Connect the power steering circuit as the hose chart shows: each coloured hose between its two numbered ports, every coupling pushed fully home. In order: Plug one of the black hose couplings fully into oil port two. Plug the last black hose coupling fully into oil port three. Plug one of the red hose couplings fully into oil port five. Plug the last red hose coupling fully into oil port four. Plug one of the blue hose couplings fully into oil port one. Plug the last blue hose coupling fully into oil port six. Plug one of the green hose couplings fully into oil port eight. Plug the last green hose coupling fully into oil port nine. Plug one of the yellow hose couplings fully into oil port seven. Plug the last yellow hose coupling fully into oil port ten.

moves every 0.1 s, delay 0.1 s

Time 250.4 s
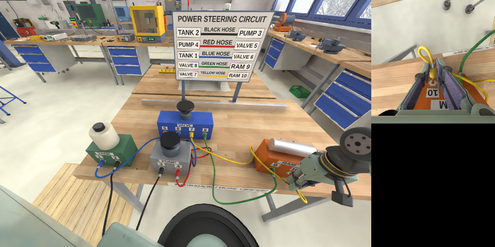C544 R594608290502600505403501526014e581561198 E522544

R502501507
R502501507
R502501506e502497504
R502501507e502496504
R502501509
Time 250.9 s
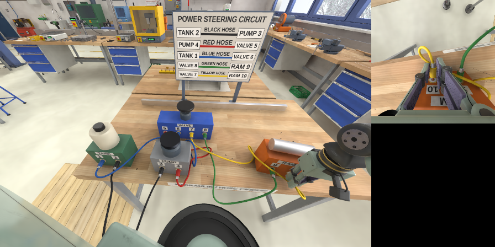C544 R595608292502600505403500525014e583561201 E522544

R503501510
R503501509
R502501509
R502501508
hold
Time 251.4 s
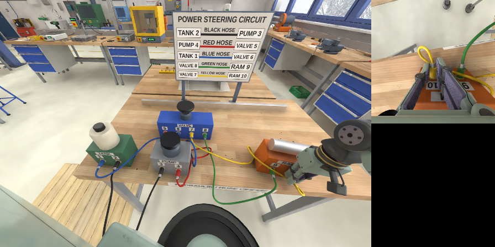C544 R595609295502600504403500525014e584560204 E522544

hold
R500501501501500500500
hold
hold
hold
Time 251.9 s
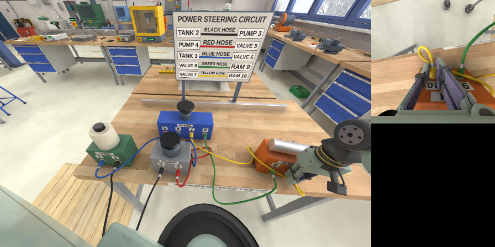C544 R595609295501600504403500525014e584560203 E522544

hold
hold
R500501501502500499500
R500501500502500499518
R500501499
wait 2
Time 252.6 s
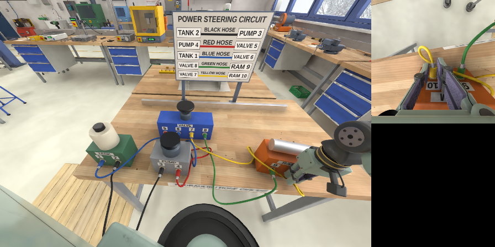C544 R595609295502600506403501525020e583561202 E522544

hold
hold
R499498500
R499488498
R499477496
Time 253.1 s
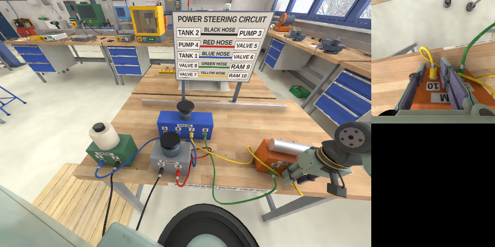C544 R595608294502600506403501525032e583561202 E522544

R498468494500500501504
R497463491500500501517e493482496
R496461486e489480491
R495460481501501500528
R494460478
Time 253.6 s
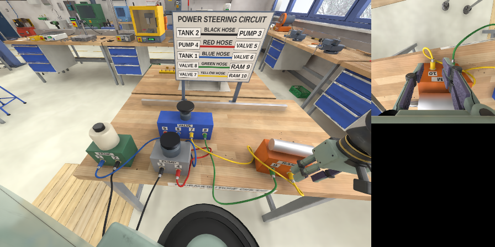C544 R594592290502600506403500525047e580553199 E522544

R495461478501500500522
R496469483e488488490
R496477487
R498487493500500500500e492491495
R500495497e493491496
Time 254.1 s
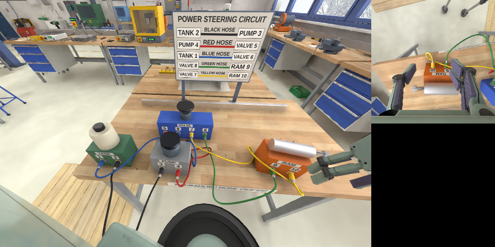C544 R591573280502600508403500526077e573547193 E522544

R500499499e493490497
Re494490498
R500500500
hold
hold
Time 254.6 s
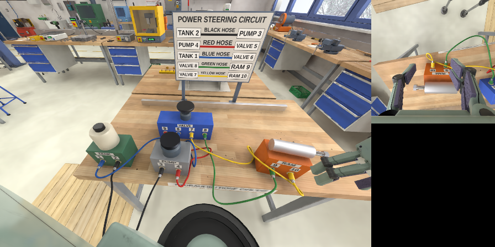C544 R591572279502600508403500526077e570543192 E522544

hold
hold
hold
hold
hold
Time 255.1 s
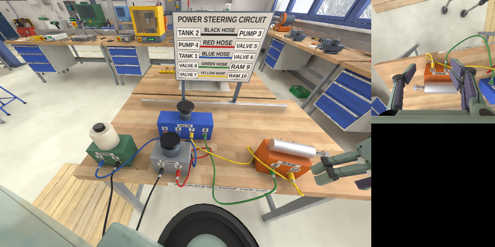C544 R591572279502600508403500526077e570543192 E522544

hold
hold
hold
hold
hold
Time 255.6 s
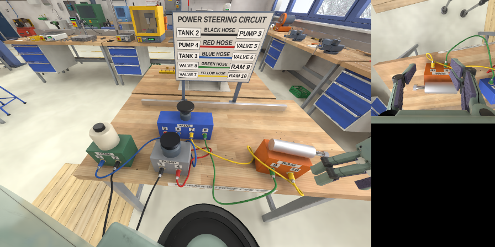C544 R591572279502600508403500526077e570543192 E522544

done
